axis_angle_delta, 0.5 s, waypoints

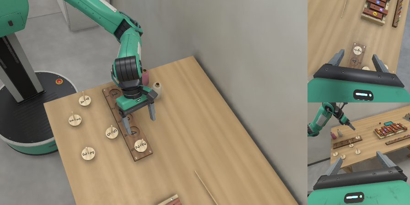R 606 -153 286, 35 79 -51, 92 -39 3, 110. L 733 250 166, 53 -6 -85, -7 -100 3, 90. Camera 959 -1 892, -31 40 -86, 61 78 14

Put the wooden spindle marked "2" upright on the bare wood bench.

right position: 0.0 0.0 0.0; rotation: 0.44 -0.81 0.39 0.1
left position: 2.0 -0.8 -3.9; rotation: 0.33 0.72 0.61 6.0
